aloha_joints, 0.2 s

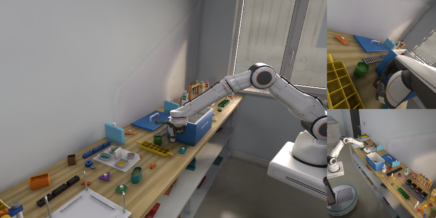R joints -36 48 79 -77 71 99, 719 263 50, 14 -11 -98, 65 -74 18, 0, tips 25 51 154, 26 80 156, 9 63 95, -14 59 84, -31 58 76. Torso joints 568. Base. Camera -15 1101 666, 65 -67 -35, -71 -70 2
[-0.626, 0.844, 1.386, -1.336, 1.240, 1.726, 0.00, 0.025, 0.051, 0.154, 0.026, 0.080, 0.156, 0.009, 0.063, 0.095, -0.014, 0.059, 0.084, -0.031, 0.058, 0.076, 0.568, 0.000, 0.000, 0.000]

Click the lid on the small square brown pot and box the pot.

[-0.625, 0.773, 1.370, -1.316, 1.301, 1.620, 0.00, 0.025, 0.053, 0.154, 0.026, 0.078, 0.156, 0.009, 0.063, 0.094, -0.015, 0.060, 0.084, -0.030, 0.058, 0.076, 0.568, 0.000, 0.000, 0.000]
